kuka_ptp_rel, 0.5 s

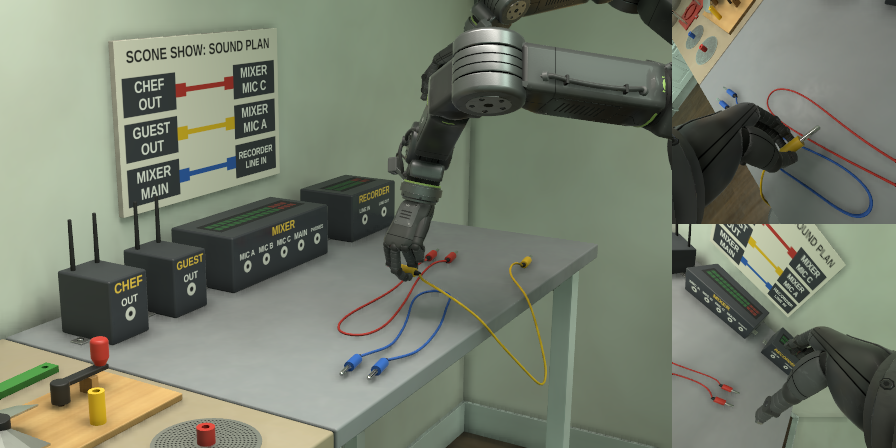R joints 126 26 -113 96 86 -67 72, 569 -60 315, 0 0 -100, 100 0 0, 81, tips 13 -10 103, 18 89 104, 3 90 105, -11 90 102, -24 88 86. L joints 109 47 -131 108 82 -70 140, 491 248 76, -2 -39 -92, -18 -91 39, 10, tips 13 -28 105, 21 -50 105, 5 -51 105, -9 -36 47, -18 -35 43. Torso joints 758. Base. Camera -198 1599 533, 51 -83 -25, -85 -52 -1

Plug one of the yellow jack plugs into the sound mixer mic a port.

R: PTP_REL {A1 -0.15, A2 0.00, A3 -0.10, A4 0.03, A5 -0.16, A6 0.14, A7 0.10}
L: PTP_REL {A1 0.37, A2 12.56, A3 -0.30, A4 -10.37, A5 6.61, A6 1.67, A7 -1.48}
L: GRIP(0.0)
SET_torso({t1 1.4})
